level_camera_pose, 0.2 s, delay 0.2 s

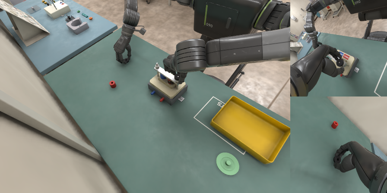R -186 590 657, 0 100 0, -72 0 -69, 21, tips 14 27 125, 24 63 125, 7 64 125, -11 43 56, -22 42 51. L 74 462 391, 0 100 0, 19 0 -98, 34, tips 15 -22 124, 24 -70 126, 6 -71 126, -10 -42 58, -22 -41 53. Base. Camera 606, -11 83 55, 99 13 0
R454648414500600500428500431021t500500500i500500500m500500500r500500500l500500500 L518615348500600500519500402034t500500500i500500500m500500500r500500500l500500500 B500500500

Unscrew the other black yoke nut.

R453648414500600500428500431007t502522493i498491497m499487494l501500500 L518615348500600500435500424034i499499500m501499500r500501505l501501505
